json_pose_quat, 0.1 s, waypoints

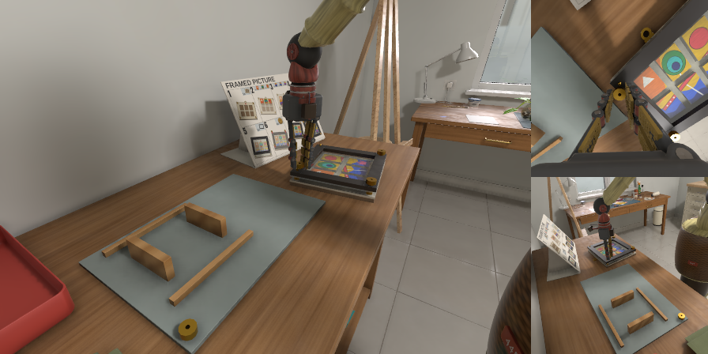R 583 -366 921, 0 1 -100, -82 -58 0, 23. Base. Camera 490 336 1218, 24 -86 -44, -97 -26 -1
{"arm": {"position": [0.583, -0.366, 0.921], "rotation": [0.002, -0.887, 0.461, 0.003], "gripper": 0.023}, "base": [0.000, 0.000, 0.000]}

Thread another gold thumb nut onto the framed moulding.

{"arm": {"position": [0.588, -0.373, 0.921], "rotation": [-0.002, -0.886, 0.463, 0.003], "gripper": 0.019}}
